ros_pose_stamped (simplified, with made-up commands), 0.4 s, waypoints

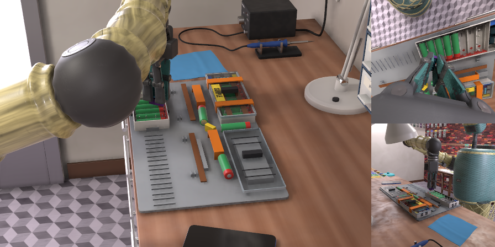R 614 165 82, 0 -1 -100, 48 88 -1, 9. Camera 619 -1033 713, 4 86 -51, 100 -6 -2
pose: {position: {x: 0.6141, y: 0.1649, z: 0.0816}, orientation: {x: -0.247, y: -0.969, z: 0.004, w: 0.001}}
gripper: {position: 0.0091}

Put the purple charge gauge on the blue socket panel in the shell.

pose: {position: {x: 0.5978, y: 0.2686, z: 0.0815}, orientation: {x: -0.061, y: -0.998, z: 0.002, w: -0.003}}
gripper: {position: 0.0000}
